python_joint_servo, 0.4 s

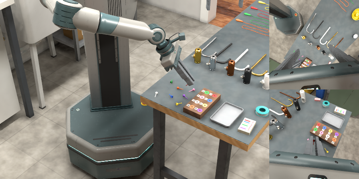R joints 104 -7 -108 89 -91 38 33, 547 312 74, 15 55 -82, 93 -36 -7, 11. L joints 20 121 0 119 126 -93 25, 343 491 299, 0 0 -100, 0 100 0, 128. Torso joints 586. Camera 1994 -62 1171, -79 8 -61, 12 99 -3
right.servo_j([1.809, -0.128, -1.888, 1.552, -1.593, 0.667, 0.584])
right.gripper.move(0.011)
left.servo_j([0.348, 2.118, -0.002, 2.086, 2.205, -1.624, 0.433])
left.gripper.move(0.128)
torso.move(0.586)

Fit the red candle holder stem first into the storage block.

right.servo_j([1.647, -0.069, -1.849, 1.557, -2.064, 0.421, 0.790])
right.gripper.move(0.009)
